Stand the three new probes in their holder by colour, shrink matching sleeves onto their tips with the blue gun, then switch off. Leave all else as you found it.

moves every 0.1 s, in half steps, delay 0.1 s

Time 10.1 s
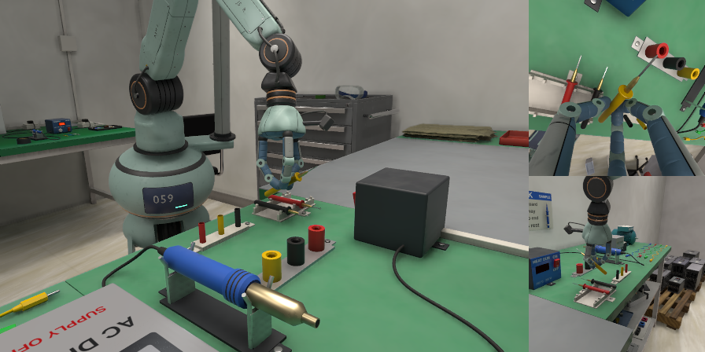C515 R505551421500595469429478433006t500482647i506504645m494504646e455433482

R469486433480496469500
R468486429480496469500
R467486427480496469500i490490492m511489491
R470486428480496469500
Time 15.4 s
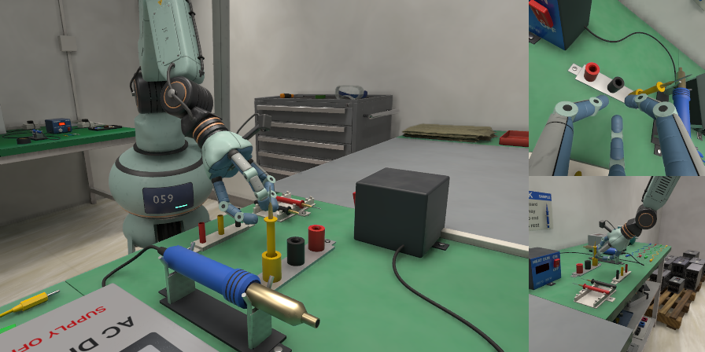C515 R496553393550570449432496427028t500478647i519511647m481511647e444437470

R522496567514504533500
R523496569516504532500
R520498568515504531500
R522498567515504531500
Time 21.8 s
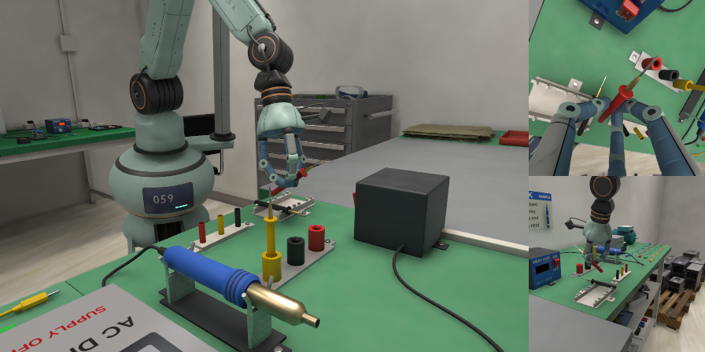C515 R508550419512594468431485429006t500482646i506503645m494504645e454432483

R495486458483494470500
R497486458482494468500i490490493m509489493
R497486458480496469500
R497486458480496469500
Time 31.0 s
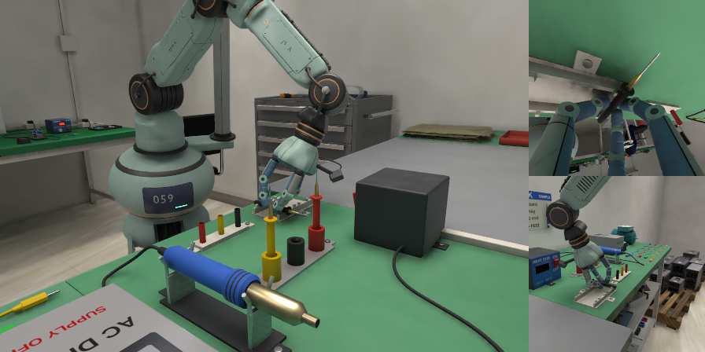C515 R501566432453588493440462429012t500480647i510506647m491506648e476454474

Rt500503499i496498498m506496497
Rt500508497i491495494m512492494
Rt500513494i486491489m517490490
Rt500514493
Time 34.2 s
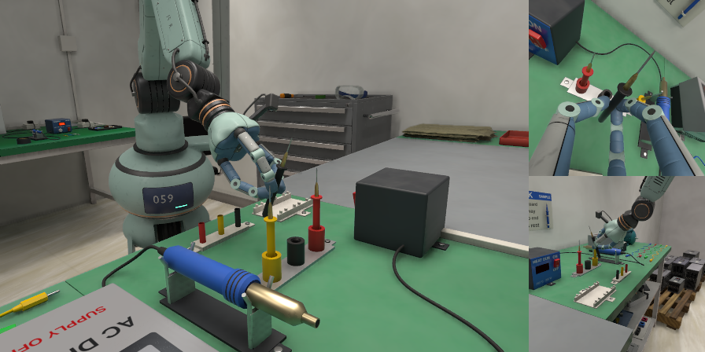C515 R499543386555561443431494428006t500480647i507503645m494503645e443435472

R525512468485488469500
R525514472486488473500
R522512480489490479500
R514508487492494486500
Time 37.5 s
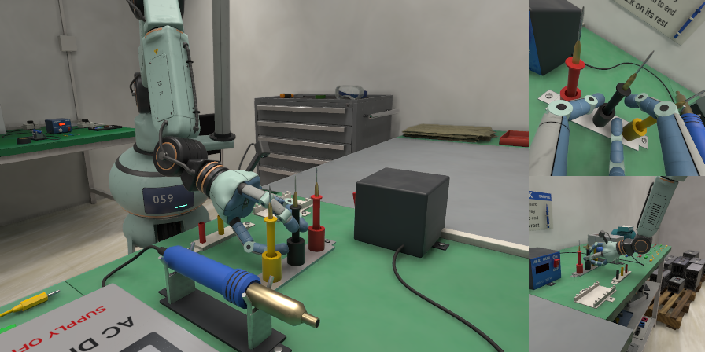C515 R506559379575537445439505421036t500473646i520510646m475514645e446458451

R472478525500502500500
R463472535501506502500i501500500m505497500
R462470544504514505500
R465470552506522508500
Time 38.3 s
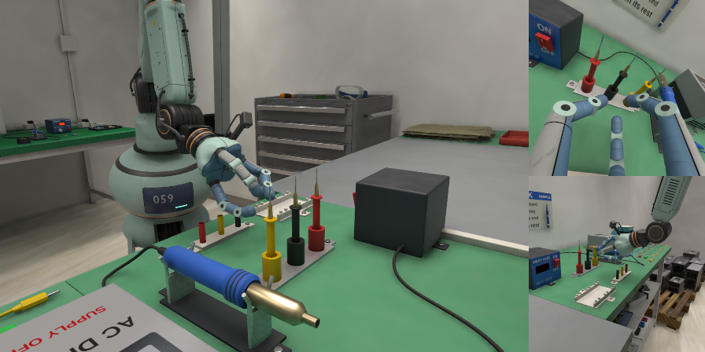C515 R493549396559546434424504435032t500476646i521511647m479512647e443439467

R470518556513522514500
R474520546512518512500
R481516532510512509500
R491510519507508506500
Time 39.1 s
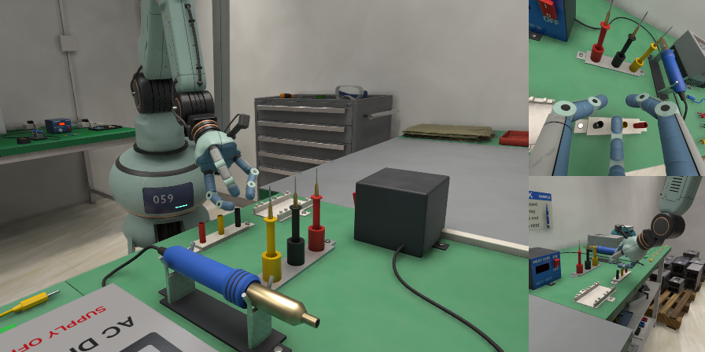C515 R484554411539560430413501451032t500476646i521511647m479512647e445433476

hold
R498506505
R493514509
R489522515
R485528521
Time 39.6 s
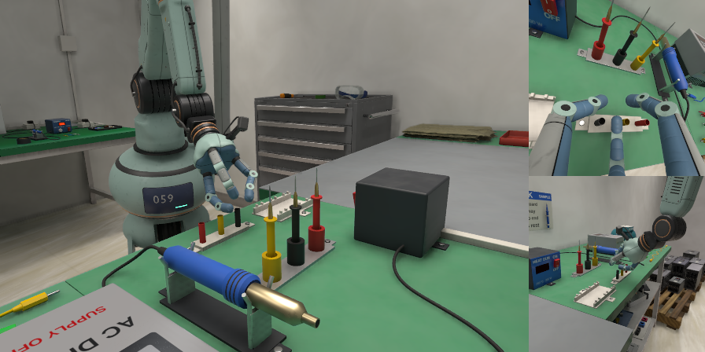C515 R483556412539560430413501451032t500476646i521511647m479512647e445434475

R488532518
R493532509
R497526503
R499520503
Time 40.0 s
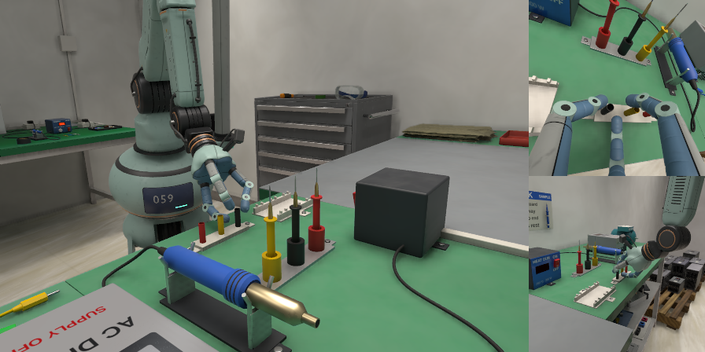C515 R481562415539560431413500451032t500476646i521511647m479512647e447438471

R500512500
hold
hold
Rt500504500i496498500m503498500
hold
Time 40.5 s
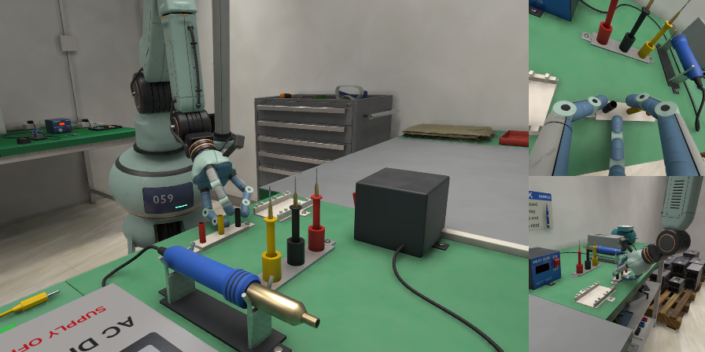C515 R481564415539560430413500451031t500476646i521511647m481512646e449440468

Rt500504500i496498500
Rt500504500i495498500m503498500
Rt500504500i495498500m503498500
Rt500504500i495497500m503498500
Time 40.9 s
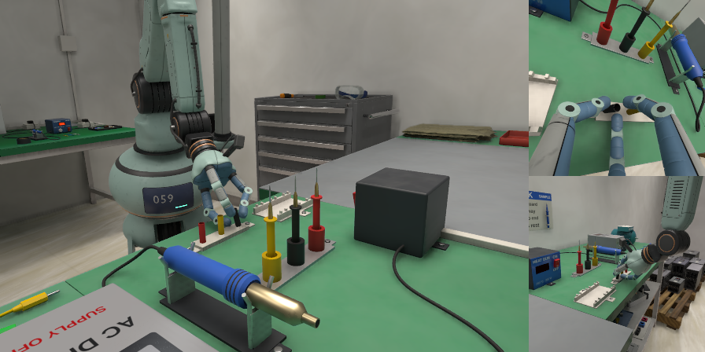C515 R481564415539560430413500451021t500481647i516509647m484509646e449440468

Rt500499500i495497500m503498500
Ri495497500m503498501
Ri495497500m503498501
Ri495497500m504498500
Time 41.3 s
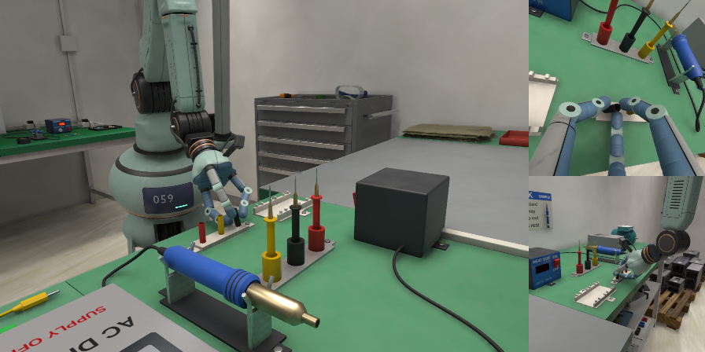C515 R481564415539560430413500451015t500481647i510506647m487507647e449440468

Ri495497500m505497500
Ri495497500m505497500
Rm505497500
Rt500501500i498499499m504498499
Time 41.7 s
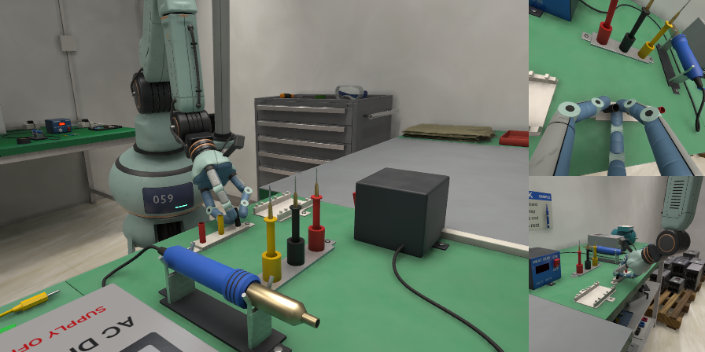C515 R481564415539560430413500451008t500480647i506503648m491505648e449440468

Rt500504498i494497496m505497496
Rt500507497i491495494m508496494
Rm507496495
Rt500506498m508496496
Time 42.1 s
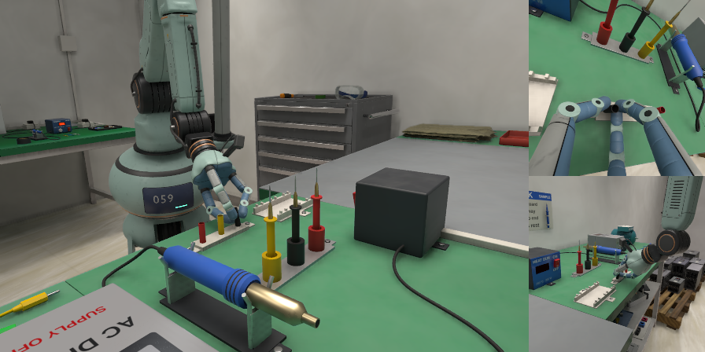C515 R481564415539560430413500451005t500482646i505502647m493504646e449440468

Rt500505499i493497496m507496497
Rt500504499i494497497m506497497
hold
R500498500
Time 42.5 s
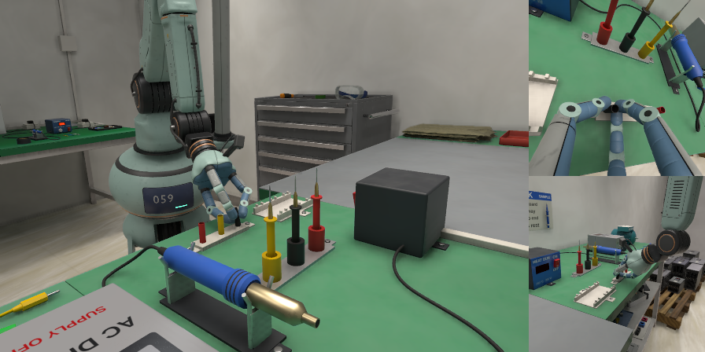C515 R481564415539560430413500451006t500482647i505502647m492504647e449440468

R500488500
R500474500
R503458497
R509446490501498502500
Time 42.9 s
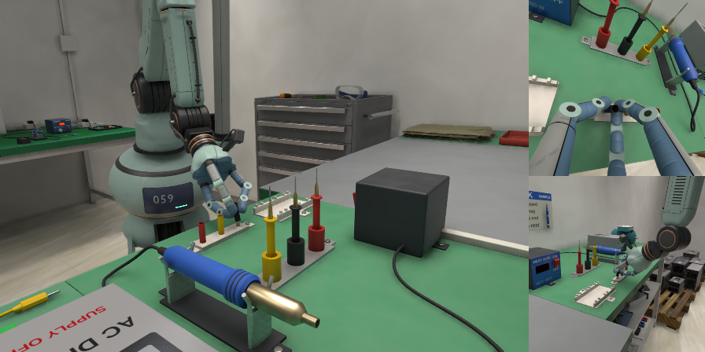C515 R481560415539560430413500451006t500482647i505502647m492504647e447438471

R520444474502496506500
R529444460503496507500
R535442448504494509500
R537436443505492511500
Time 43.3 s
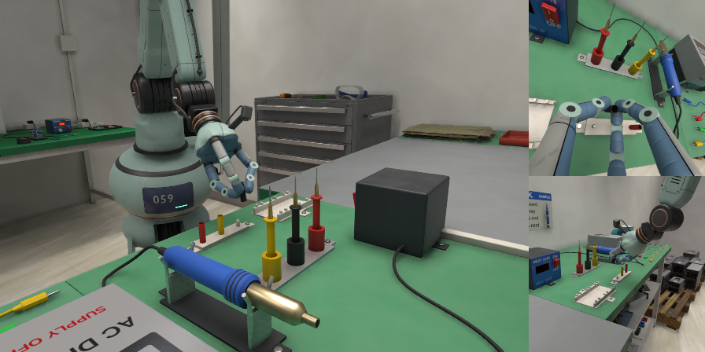C515 R486548409539563433414498449006t500482647i505502647m492504647e443430480

R539434442505492511500
R539436444507492510500
R535442450507494510500
R531448454506494508500
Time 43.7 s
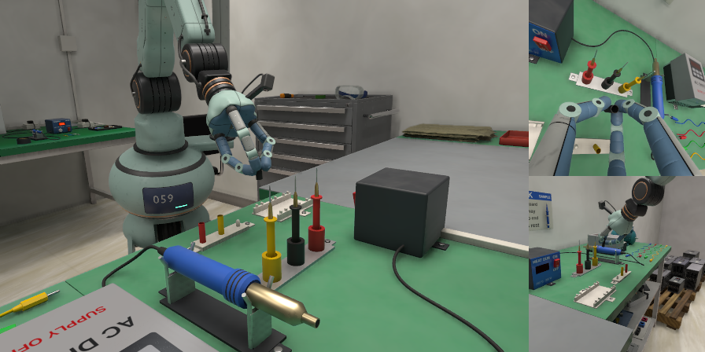C515 R494535396537569438418493443006t500482647i505502647m492504647e440427485

R524462468504494505500
R515478479503496503500
R507490491501498502500
hold
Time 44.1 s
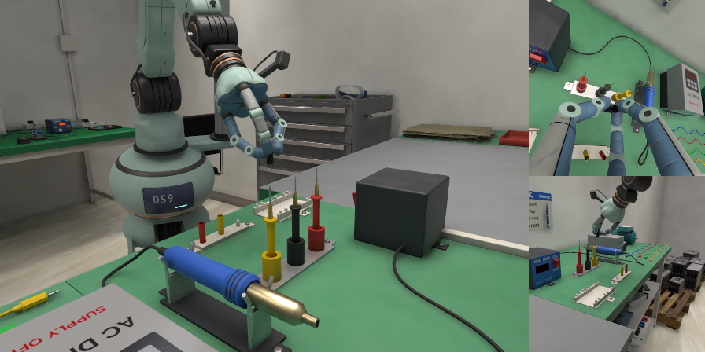C515 R498528390536573441420492441006t500482647i505502647m492504647e441427485

hold
R509500490
R518500477503500501500
R528500464
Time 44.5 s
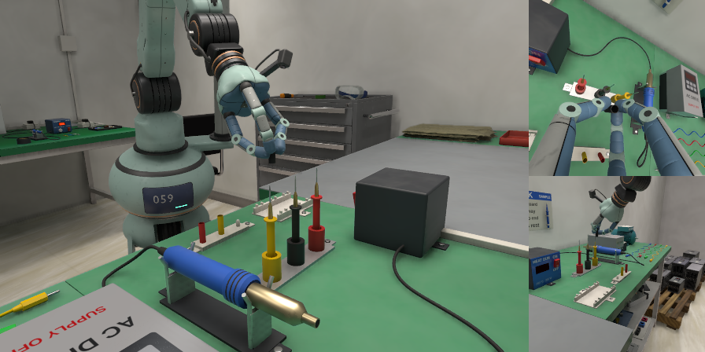C515 R500527388536573442420492440006t500482647i505502647m492504647e441427484

R535500459501498502500
R534506462501498502500
R524512470
R513518484
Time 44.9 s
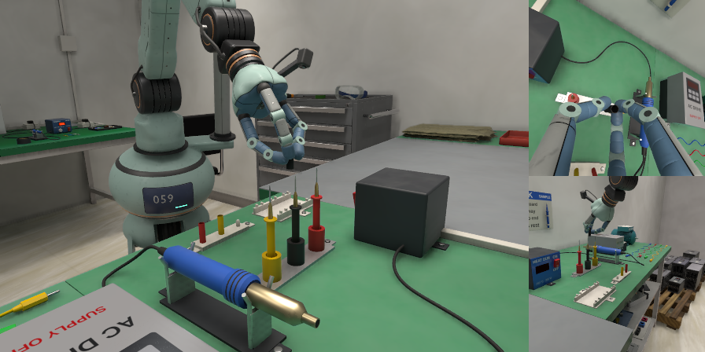C515 R506529380536574443421492440006t500482647i505502647m492504647e445432478

R504522494
R500524500
R500526500
R500526500
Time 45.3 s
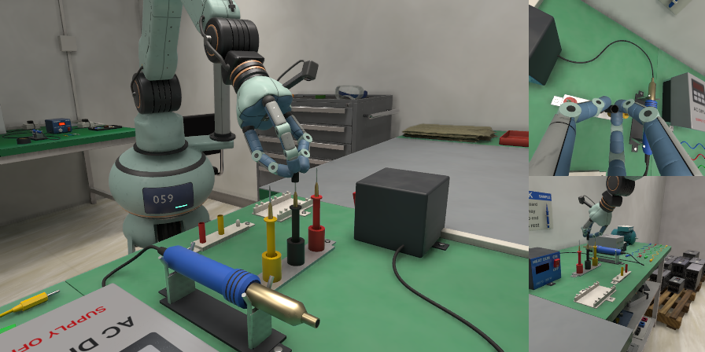C515 R507533379536574443421492439006t500482647i505502647m492504647e447435474

R500526500
R500524500
R500524500
R500522500
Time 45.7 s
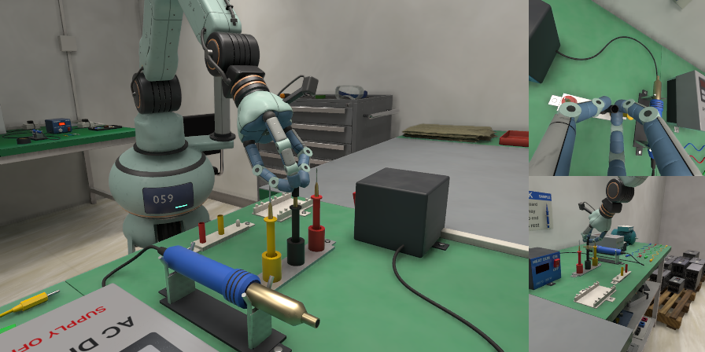C515 R507539379536574443421492439006t500482647i505502647m492504647e449437472

R499518498
hold
hold
R501500502
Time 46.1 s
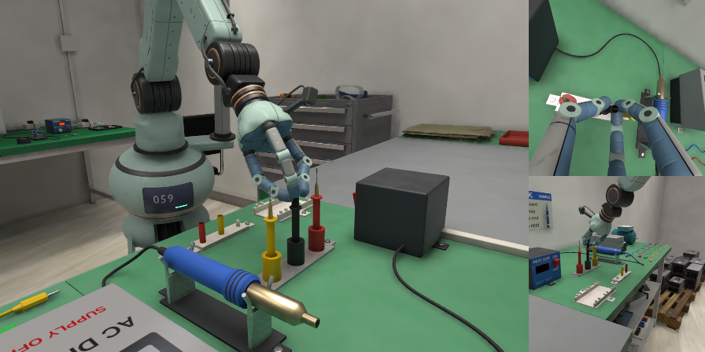C515 R507542378536574443421492440006t500482647i505502647m492504647e450439471

hold
R500500500
Rt500503499i495498498m504498498
Rt500501499i498499499m501499499
Rt500499500i501501500m499501500
Rt500497500i503501500m497502500
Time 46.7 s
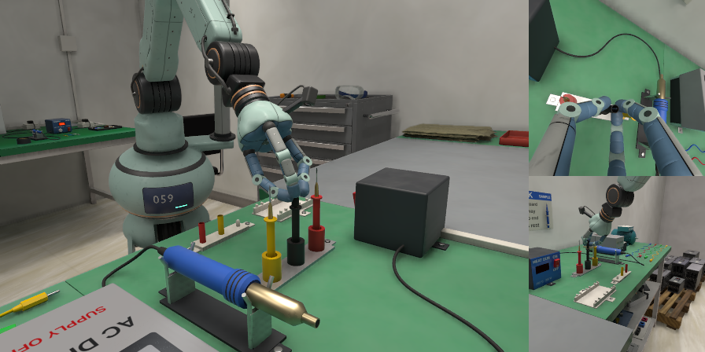C515 R507542378536574443421492440007t500481647i505502647m492505647e450439471

Rt500495500i505502500m496502500
Rt500489500i515509500m488507500
Rt500494500m490506500
Rt500501500
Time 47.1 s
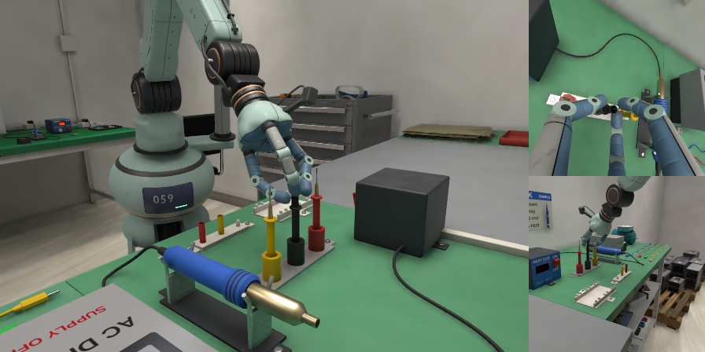C515 R507542378536574443421492439023t500473647i513507647m485508647e450439471

Ri505503500
hold
R499500503
R493496509
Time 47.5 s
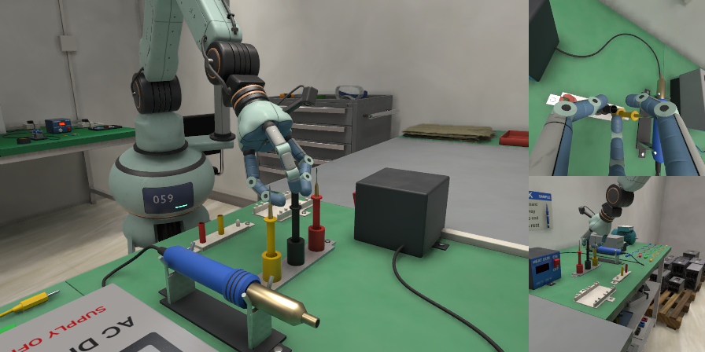C515 R507542379536574443421492439031t500477647i520511647m480512647e450439471

R485494521
R470494537499502498500
R456500545497506497500
R443516544494510492500
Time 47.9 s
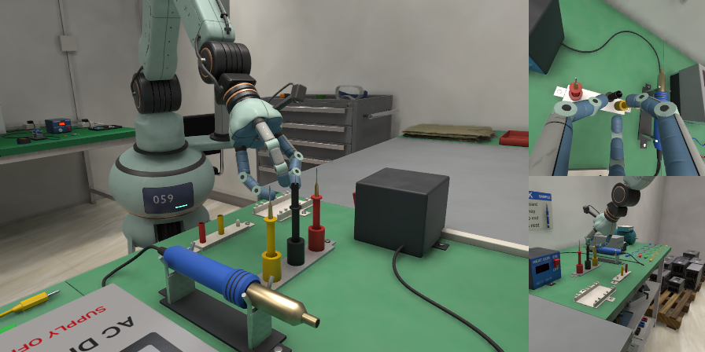C515 R502541384536573442420492440031t500477647i520512647m480512647e447435474

R431532542493514488500
R428540541491516489500
R429542543491518489500
R433540541493516488500
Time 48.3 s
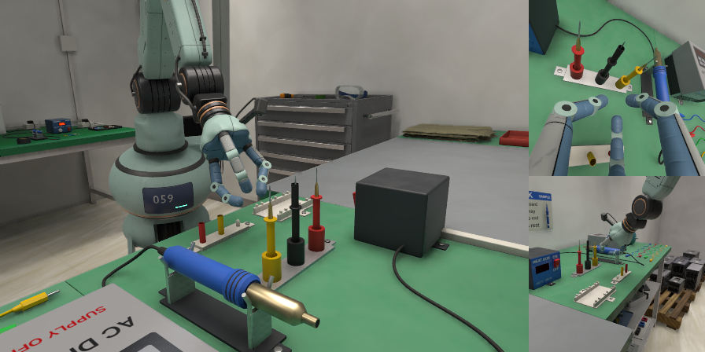C515 R488547394535566434414495450031t500477647i521512647m480512647e443432477

R441534540493514490500
R458524529495510493500
R475516519496506495500
R489508509
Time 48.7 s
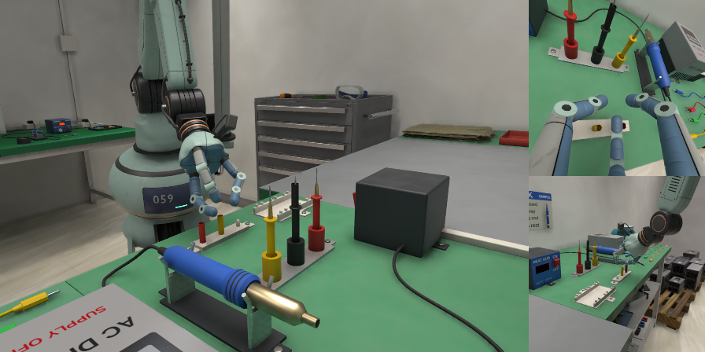C515 R477553401533561428409499458031t500477647i521512647m480512647e442433474

hold
hold
hold
R499506503
R496512510
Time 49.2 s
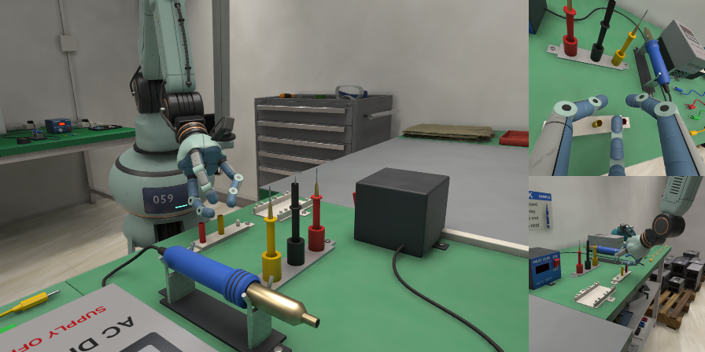C515 R476554402533560427409500458031t500477647i521512647m480512647e442434474

R491522519
R490528522
R492532517502500499500
R495532509
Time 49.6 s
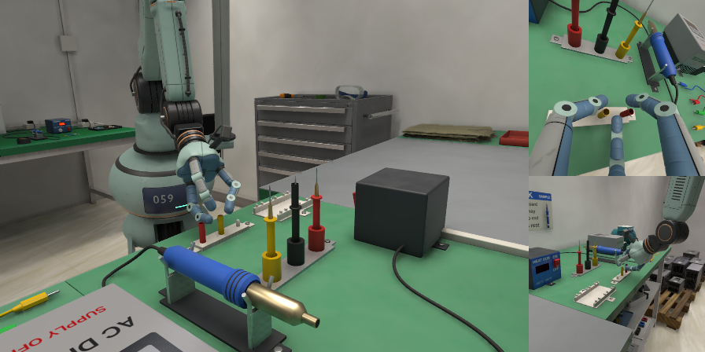C515 R474559406533560427409500458031t500477647i521512647m480512647e443436471

R498528505
R501518502
R500510500
hold
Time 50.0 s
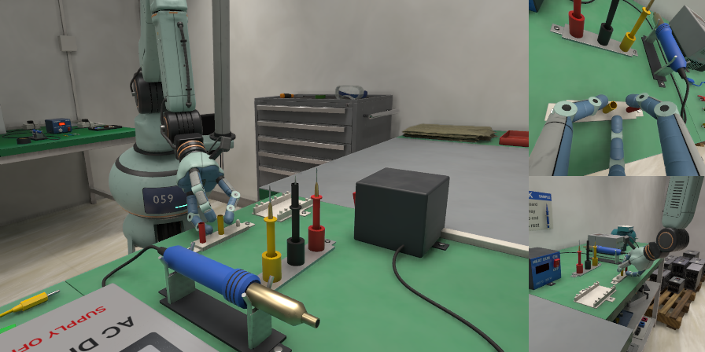C515 R474564407533561428409500458031t500477647i521512647m480512647e445440467

hold
hold
Rt500505500i494497500m504497500
hold
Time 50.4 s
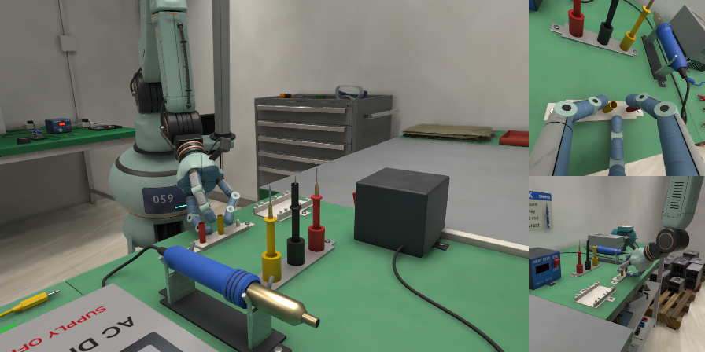C515 R473564407533561428409500458030t500477647i520512647m480512647e445441466

Rt500505500i494497499m505497500
Rt500505500i494497499m505497500
Rt500501500i495497500m505497500
Ri495497500m505497500
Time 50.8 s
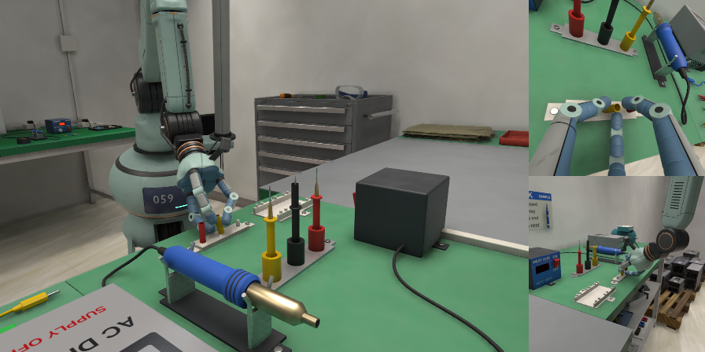C515 R474564407533561428409500458017t500482647i513508647m486508647e445441466

Ri495497500m505497500
Ri495497500m505497500
Ri495497500m505497500
Ri495497499m506497499
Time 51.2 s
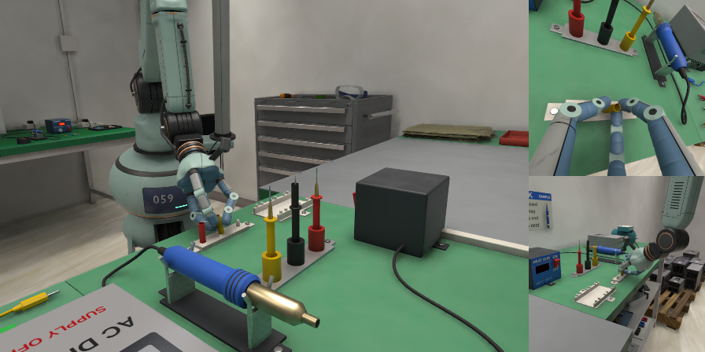C515 R473564407533561428409500458010t500481647i508505647m491505647e445441466

Rt500504498i496498497m504498497
Rt500508497i494496495m507496495
hold
Rt500508497i495497497
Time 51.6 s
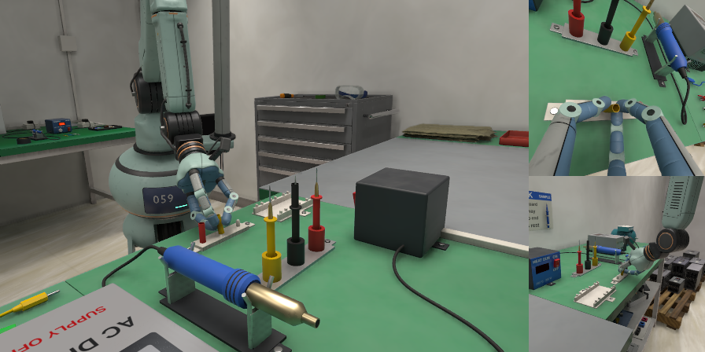C515 R473564407533561428409500458006t500482647i506503646m493504647e445441466

Rt500507497m506496496
Rm506495496
hold
R500498500
